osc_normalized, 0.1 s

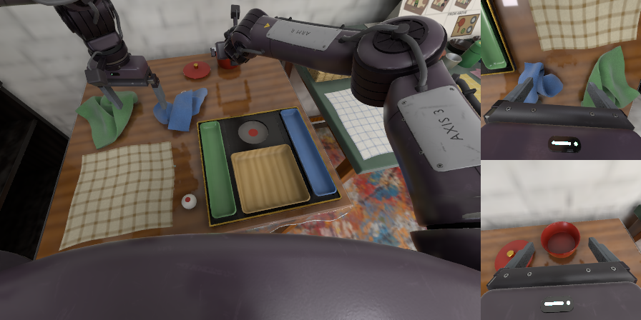R 798 37 771, 82 17 -55, 20 -98 0, 110. L 506 266 802, 0 0 -100, 0 100 0, 110. Base. Head 0 60. Camera 123 1 1169, 50 0 -87, 0 -100 0

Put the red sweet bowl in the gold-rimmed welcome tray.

[0.009, -0.001, -0.010, 0.000, 0.000, 0.000, -1.00, 0.000, 0.000, 0.000, 0.000, 0.000, 0.000, -1.00, 0.000, 0.000, 0.000, 0.000, 0.000]
